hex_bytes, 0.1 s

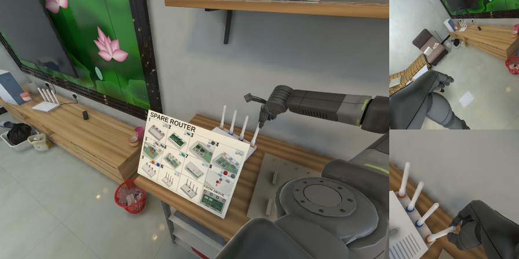R 312 460 570, 1 100 2, 34 -2 94, 0, tips 13 34 124, 18 55 126, 6 45 69, -10 42 62, -21 41 56. L -511 212 -121, 0 100 0, 76 0 -65, 96, tips 15 12 123, 21 -106 124, 4 -106 125, -13 -107 122, -28 -104 102. Base. Head -39 40. Camera 638, 1 66 75, 100 -1 0

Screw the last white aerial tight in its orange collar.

800800800800800800ECA8037EC8007FC817800800800800800800800800800800800800800800800800000800800800800800800800800800800800800800800800800800800800800
